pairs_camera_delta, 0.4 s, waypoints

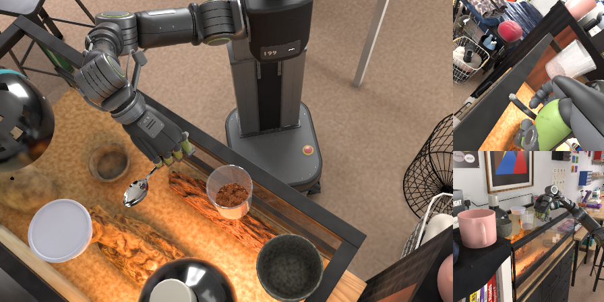R -106 -3 937, 6 42 90, 81 51 -29, 12, tips 19 32 97, 21 69 97, 6 50 71, -12 46 64, -26 44 58. Camera 2149, -9 -39 -92

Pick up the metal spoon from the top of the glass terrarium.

position x=+0 y=+1 z=+1 grip=-6 thumb thumb_x=+0 thumb_y=+3 thumb_z=+1 index index_x=+1 index_y=-8 index_z=-1 middle middle_x=+0 middle_y=+0 middle_z=+0 ring ring_x=-1 ring_y=+0 ring_z=+0 little little_x=+0 little_y=+0 little_z=+0
